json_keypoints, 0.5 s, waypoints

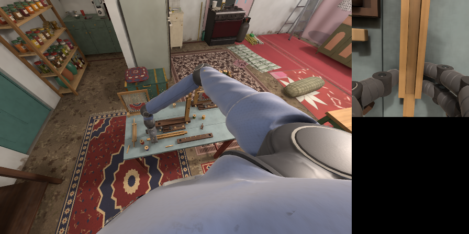R 641 -44 24, 0 0 -100, -98 21 0, 28, tips 0 -26 176, 15 25 178, -15 25 178. Base. Head -23 53. Camera 126 -34 996, 54 -23 -81, -40 -92 0
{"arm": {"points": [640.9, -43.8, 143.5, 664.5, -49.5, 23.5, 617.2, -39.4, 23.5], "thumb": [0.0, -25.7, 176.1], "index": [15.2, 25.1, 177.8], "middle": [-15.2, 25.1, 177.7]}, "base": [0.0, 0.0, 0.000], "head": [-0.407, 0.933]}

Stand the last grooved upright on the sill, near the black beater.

{"arm": {"points": [630.5, -98.0, 301.5, 646.9, -102.1, 181.6, 614.3, -95.2, 181.5], "thumb": [0.0, -20.3, 174.6], "index": [15.2, 21.4, 176.9], "middle": [-15.2, 21.0, 176.8]}, "base": [0.1, 0.0, 0.000], "head": [-0.405, 0.933]}
